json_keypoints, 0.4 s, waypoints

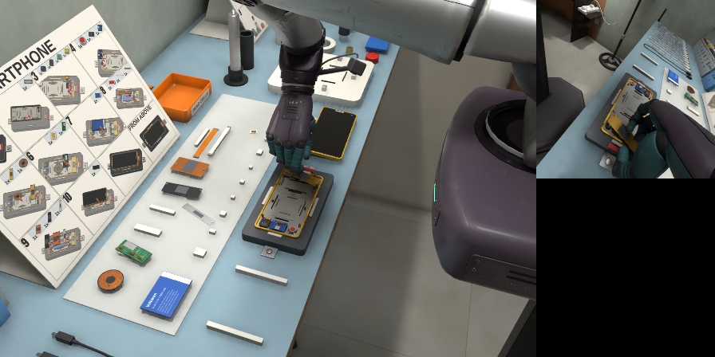R 381 -182 31, -12 -6 -99, -2 100 -6, 12, tips 17 28 107, 17 66 108, 7 44 74, -10 40 66, -21 39 59. Camera 189 556 674, 25 -71 -66, -94 -34 1
{"arm": {"points": [395.2, -174.3, 150.0, 381.6, -197.9, 32.0, 380.9, -165.7, 30.1], "thumb": [17.3, 27.7, 106.8], "index": [17.4, 66.3, 107.8], "middle": [6.6, 43.7, 74.1], "ring": [-9.8, 40.0, 66.2], "little": [-21.0, 39.3, 59.4]}}

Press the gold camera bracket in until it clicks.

{"arm": {"points": [394.9, -173.9, 153.1, 381.4, -198.0, 35.1, 380.7, -164.9, 33.1], "thumb": [17.2, 27.1, 106.7], "index": [17.3, 65.6, 107.7], "middle": [6.6, 43.7, 74.2], "ring": [-9.9, 40.0, 66.0], "little": [-21.4, 39.0, 59.2]}}
